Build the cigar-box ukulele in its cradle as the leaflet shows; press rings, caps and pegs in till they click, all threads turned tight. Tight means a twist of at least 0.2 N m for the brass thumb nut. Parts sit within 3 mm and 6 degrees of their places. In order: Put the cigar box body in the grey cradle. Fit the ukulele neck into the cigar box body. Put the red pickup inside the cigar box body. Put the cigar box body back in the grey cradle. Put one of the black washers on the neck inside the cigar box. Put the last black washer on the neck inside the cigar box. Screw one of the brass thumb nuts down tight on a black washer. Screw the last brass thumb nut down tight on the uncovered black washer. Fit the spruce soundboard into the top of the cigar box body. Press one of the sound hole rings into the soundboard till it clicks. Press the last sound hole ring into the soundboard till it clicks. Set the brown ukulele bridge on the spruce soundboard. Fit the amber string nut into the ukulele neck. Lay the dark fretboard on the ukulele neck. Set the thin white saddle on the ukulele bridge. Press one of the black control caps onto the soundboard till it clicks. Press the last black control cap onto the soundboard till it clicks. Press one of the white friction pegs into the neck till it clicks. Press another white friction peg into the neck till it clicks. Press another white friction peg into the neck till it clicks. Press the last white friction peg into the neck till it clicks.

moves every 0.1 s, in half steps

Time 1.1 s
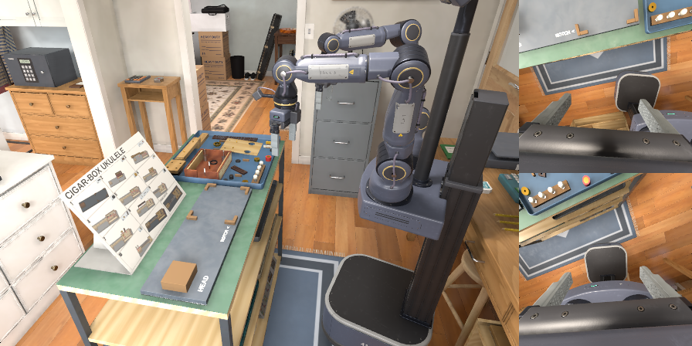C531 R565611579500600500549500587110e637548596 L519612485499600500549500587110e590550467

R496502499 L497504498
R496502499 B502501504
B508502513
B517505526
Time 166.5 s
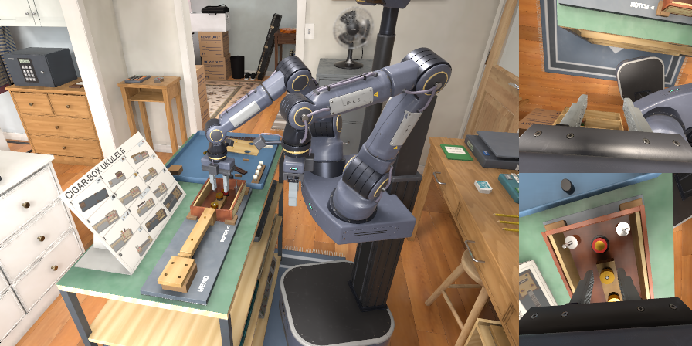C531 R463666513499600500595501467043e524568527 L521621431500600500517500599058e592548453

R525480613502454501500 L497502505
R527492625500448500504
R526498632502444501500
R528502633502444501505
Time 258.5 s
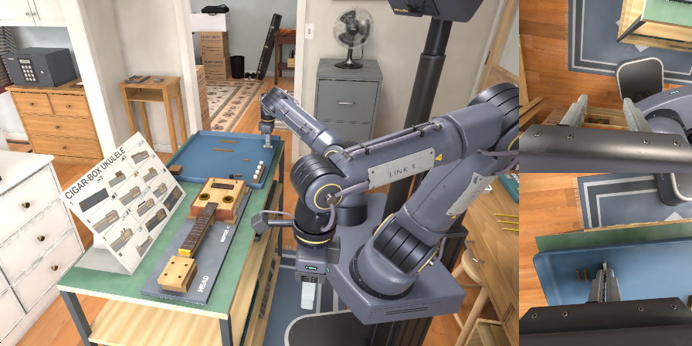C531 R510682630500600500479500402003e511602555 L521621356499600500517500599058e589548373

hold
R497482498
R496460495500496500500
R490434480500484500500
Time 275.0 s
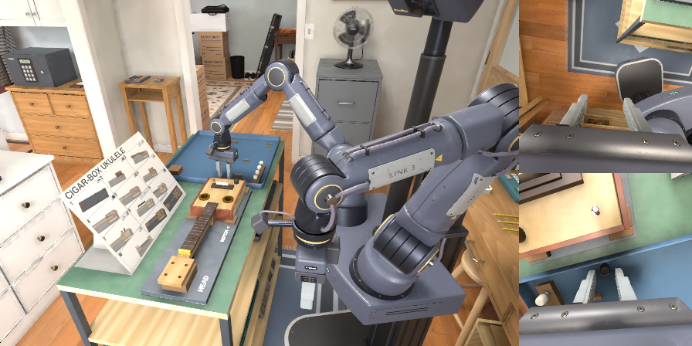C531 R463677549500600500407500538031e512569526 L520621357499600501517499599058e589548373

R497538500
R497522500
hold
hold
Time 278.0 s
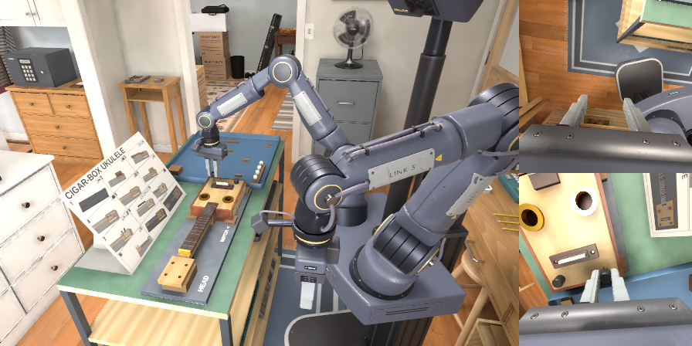C531 R455661528500600500407500538018e514563517 L520621357499600501517499599058e589548373

R497504500
R497506500
R494508501
R494510501
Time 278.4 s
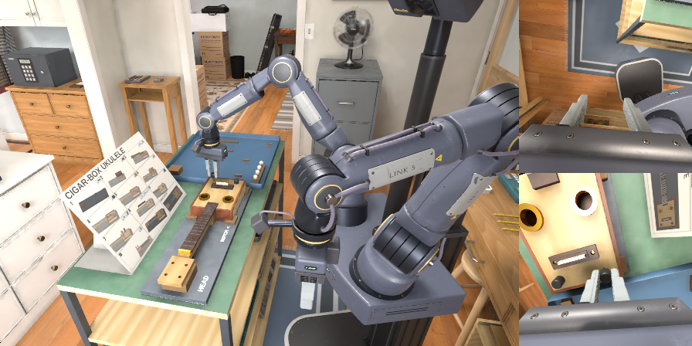C531 R455662528500600500407500538018e514563517 L520621357499600501517499599058e589548373

R494510501
R497508500
R497508500
R497508500
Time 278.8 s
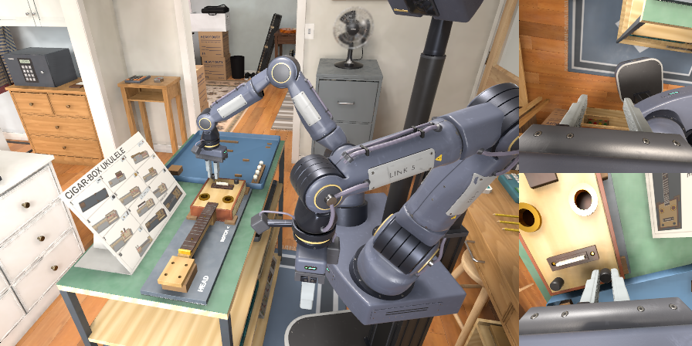C531 R455664528500600500407500538018e514564517 L520621357499600501517499599058e589548373

R494510501
R494512501
R496514502
R497514500
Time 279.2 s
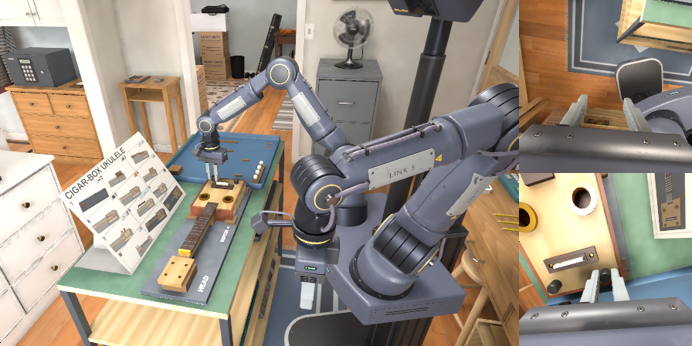C531 R455666528500600500407500538018e513565517 L520621357499600501517499599058e589548373

R497512500
R494514501
R494516501
R496504499 L494504501500500500500
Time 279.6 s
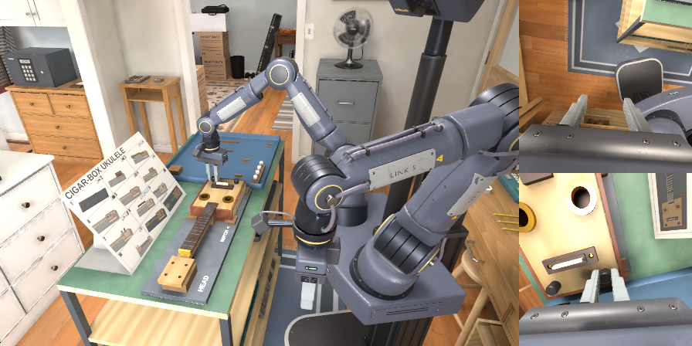C531 R455667528500600500407500538018e512565517 L520621357498600501517499599058e589548373

hold
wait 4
R497502500500500500510
hold
hold
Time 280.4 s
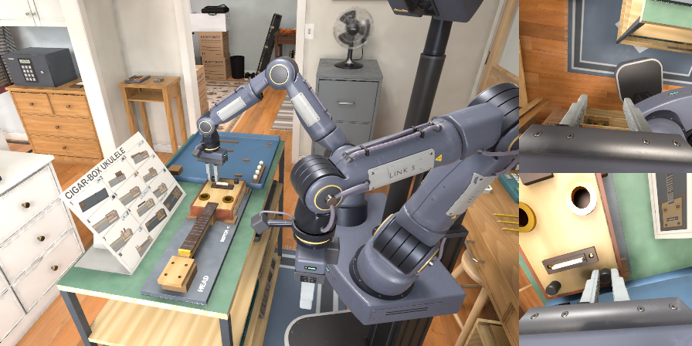C531 R455667528500600500407500538018e512565517 L520621357498600501517499599058e589548374

hold
R494502501
hold
hold
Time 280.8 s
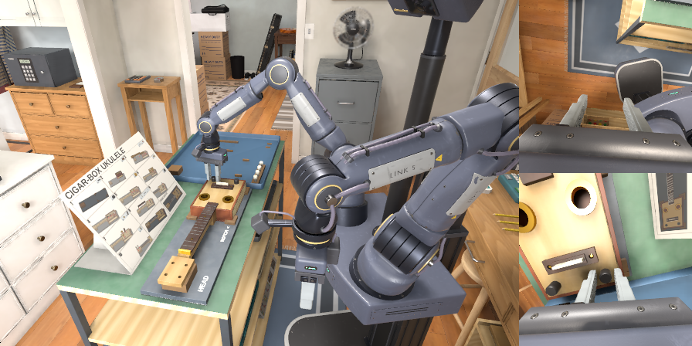C531 R455667528500600500407500538028e512565517 L520621357498600501517499599058e589548374

R496486502
R500470503
R527464514500504500500
R560470530500508497500
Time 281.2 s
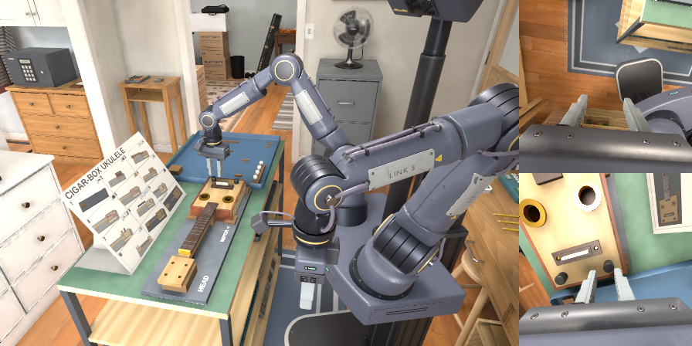C531 R459661530500600500408500539028e516562517 L520621357498600501517499599058e589548374

R586480544500512497500
R600492549500512500500
R608502552500512500500
R606512551500514500500
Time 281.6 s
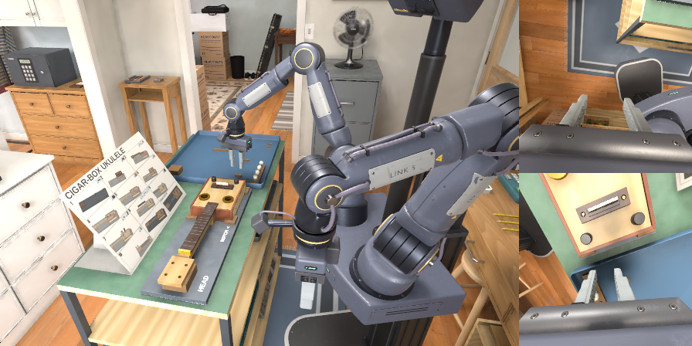C531 R481659541500600500412500547028e532555522 L520621357498600501517499599058e589548374

R592528546501512498500
R575540536501510498500
R545544523 L494502498
R519540511
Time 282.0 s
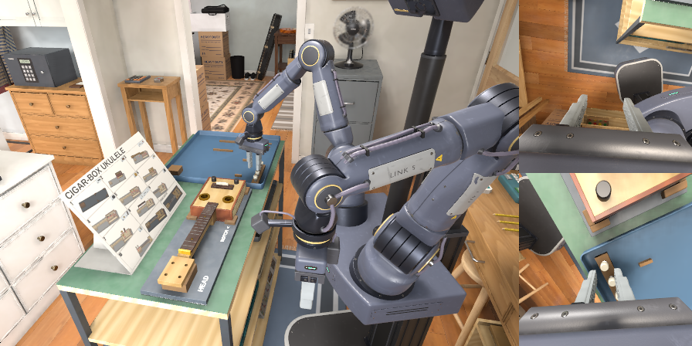C531 R494667547499600500415500552028e539553524 L520621357498600501517499599058e589548373

R504526505500502497500
hold
R497502500500500500500
hold
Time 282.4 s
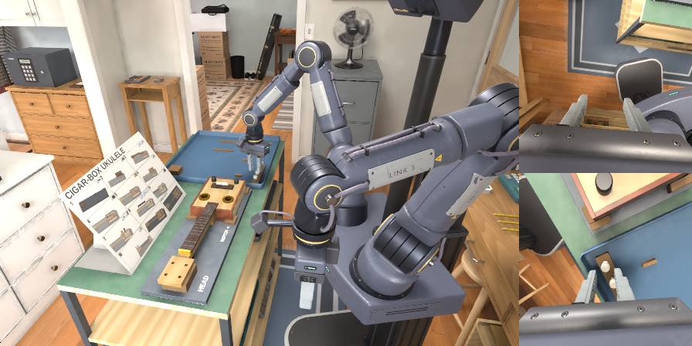C531 R495669547500600500415500553028e537554524 L520621357498600501517499599058e589548373

hold
R496522502
R496540502
R496544502
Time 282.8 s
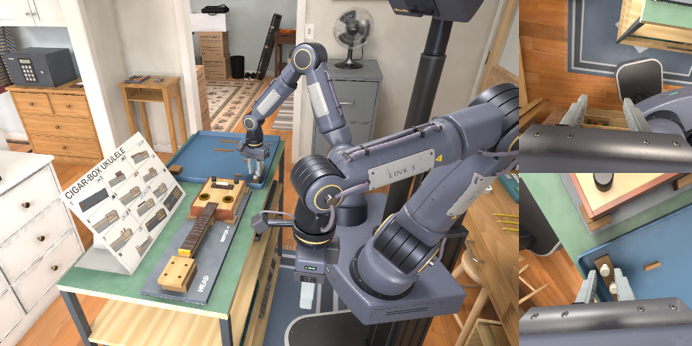C531 R494674547500600500415500553028e534556525 L520621357498600501517499599058e589548373

R497538500
R497524500
R497510500
hold
R499502502500500500472
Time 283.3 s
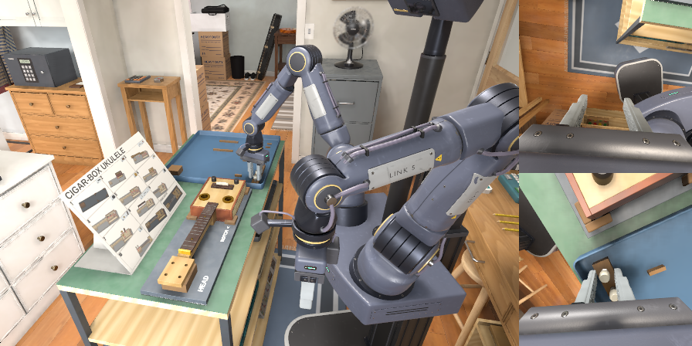C531 R494677547500600500415500553028e530558526 L520621357498600501517499599058e589548373

R497502500
hold
hold
hold
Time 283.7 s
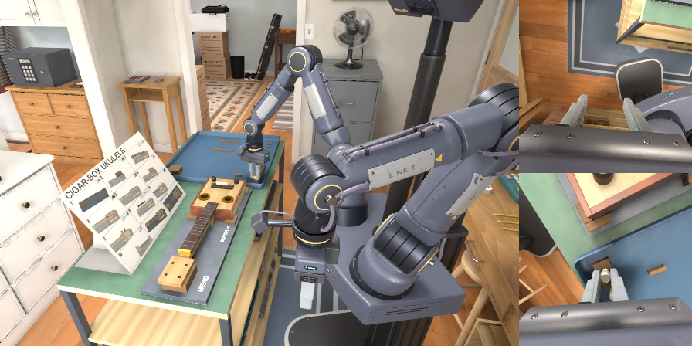C531 R495677547500600500415500553016e530558526 L520621357498600501517499599058e589548373

hold
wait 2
R497482500
R495460497
R486438475
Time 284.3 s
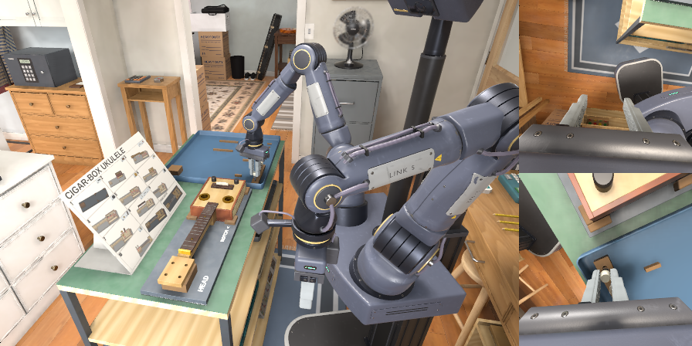C531 R494670545500600500415500553016e536554524 L520621357498600501517499599058e589548373

R477428447
R466436417
R458450394
R452464382
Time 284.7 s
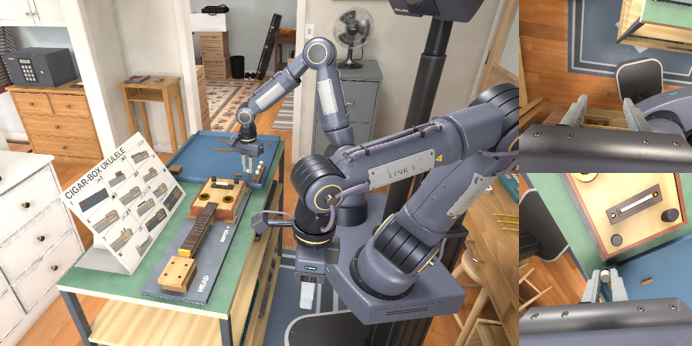C531 R487659528500600500415500553016e541552521 L520621357498600501517499599058e589548373

R450474381
R449484378500502500500
R451490379
R449492375
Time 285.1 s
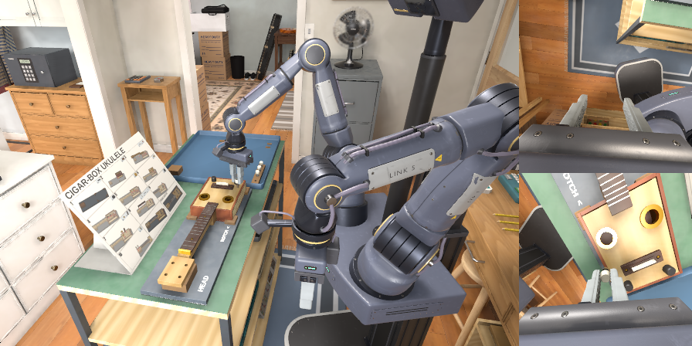C531 R478655502500600501415500553016e535552515 L520621357498600501517499599058e589548373

R451494376
R450498381e486496458
R449500378
R452502382
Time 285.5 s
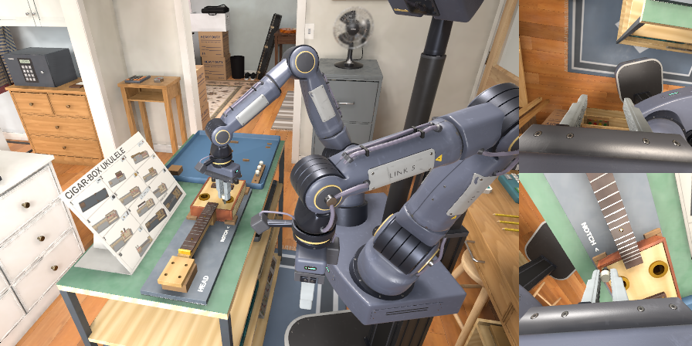C531 R468654473500600500415500553016e521555500 L520621357498600501517499599058e589548373

R453502380
R453502383
R454504386500502500500
R453504390
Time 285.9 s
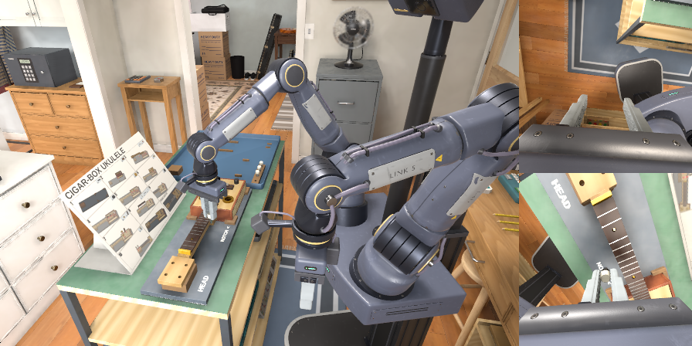C531 R460655452500600501416500554016e513560490 L520621357498600501517499599058e589548374

R455506394
R457506398
R459506399
R458508404
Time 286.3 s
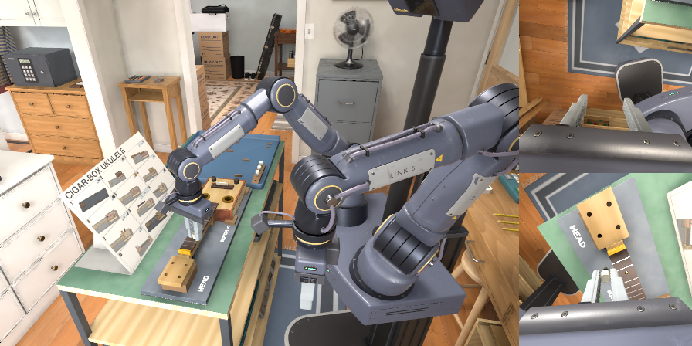C531 R453655431500600501416500554016e506569475 L520621357498600501517499599058e589548374

R459512407
R462514412
R465516421
R470522439
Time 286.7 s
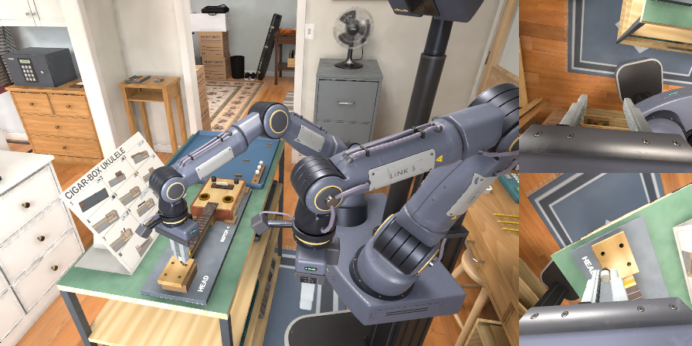C531 R446659412500600501416500554016e499585459 L520621357498600501517499599058e589548374

R478526462
R486518482
R490508493
hold
hold
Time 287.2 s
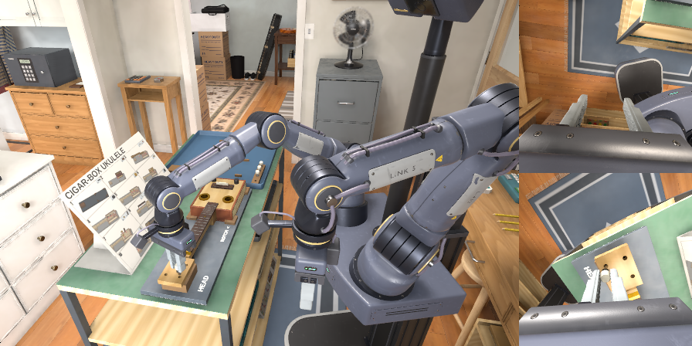C531 R445661410500600500416500554016e499587458 L520621357498600501517499599058e589548374

R494504498
R494508498
R493510500
R493510500498502499500
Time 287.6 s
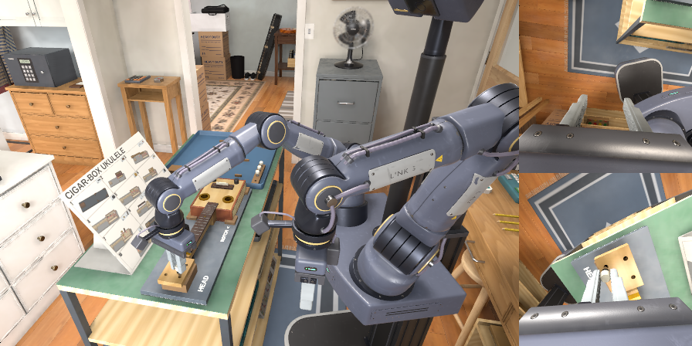C531 R445662410500600500416500555016e498588458 L520621357498600501517499599058e589548374

R491508499498510499500
R492508497500524500500
R494506498500534500500
R494506498500536500500
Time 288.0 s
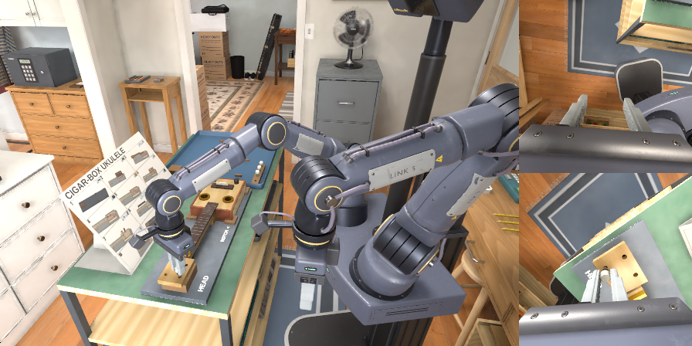C531 R445663410500600500427500569016e499588457 L520621357498600501517499599058e589548374

R494506498500538500500
R494508498500538500500
R494512498500530500500
R494514498
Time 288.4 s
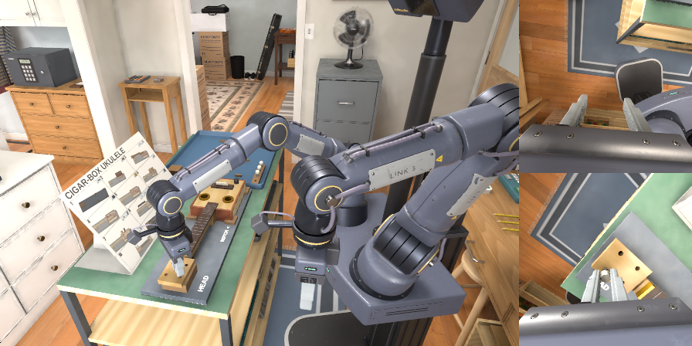C531 R445664410499600500446500584016e499587456 L520621357498600501517499599058e589548374

R494516498
R494520498
R494520498500500497500
R494524498
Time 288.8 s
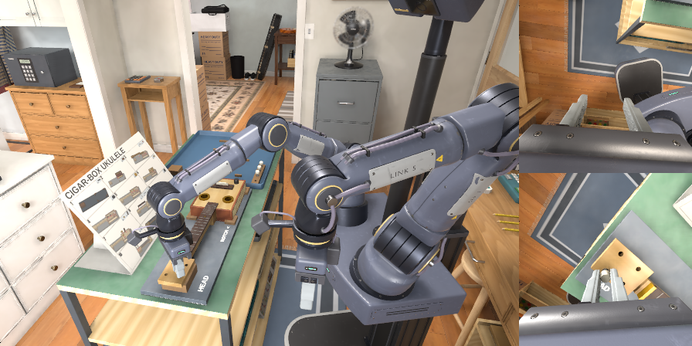C531 R445665410500600499446500584016e499588456 L520621357498600501517499599058e589548373

R494524498
hold
hold
R494510498500500500510
R494500498
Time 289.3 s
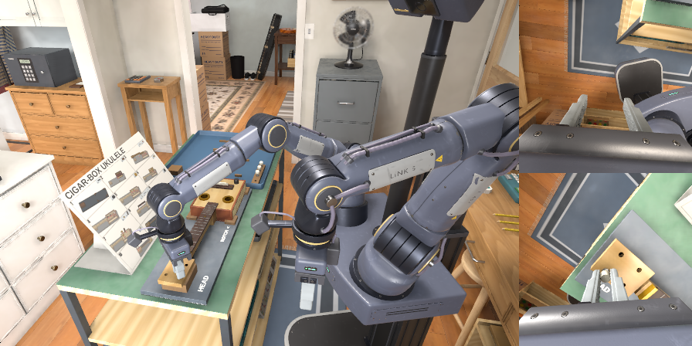C531 R445666410500600499446500584016e499589456 L520621357498600501517499599058e589548373

R496484499
R498466506
R509460539
R523466575
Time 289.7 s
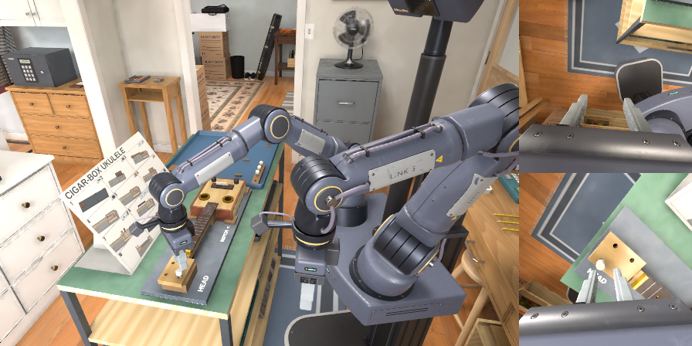C531 R447660415500600499446500584026e501583459 L520621356498600501517499599058e589548374

R532476604
R536484614501502498500
R540492619
R540496619501502498500e573418584
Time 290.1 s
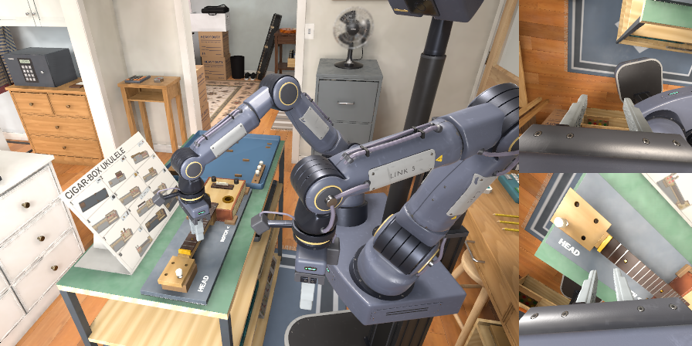C531 R456656439500600499447500585026e508567475 L520621357498600501517499599058e589548374

R539498621
R541498618501502498500
R540500619
R540500617501502498500
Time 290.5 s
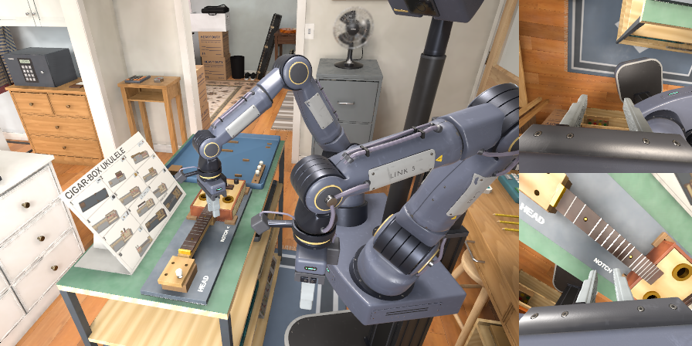C531 R464656465500600499448500585026e517558490 L520621357498600501517499599058e589548374

R540502619
R540502619500502500500
R540502619500504500500
R541502622
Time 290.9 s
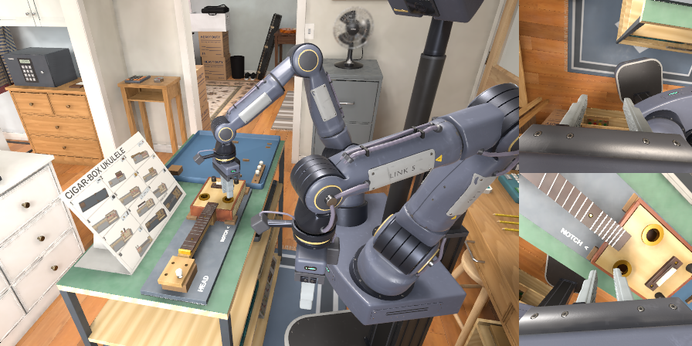C531 R473656490499600499450500587026e527553505 L520621357498600501517499599058e589548373

R541504622501502498500
R538506618501502498500
R540508619
R540508619501502498500
